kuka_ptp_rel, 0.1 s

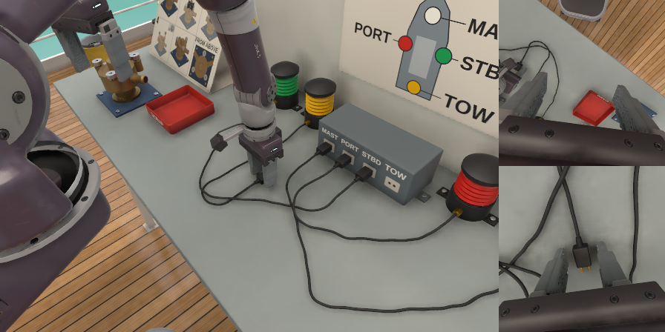R joints 1 65 31 69 1 16 26, 464 -198 899, -1 0 -100, 47 88 0, 43. L joints -28 17 14 119 0 30 28, 349 38 1188, 0 0 -100, 0 100 0, 94. Torso joints 937. Base. Camera -13 -471 1459, 61 39 -69, 46 -88 -10

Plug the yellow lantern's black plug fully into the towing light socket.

R: PTP_REL {A1 0.03, A2 0.19, A3 -0.01, A4 -0.13, A5 0.01, A6 -0.05, A7 -0.04}
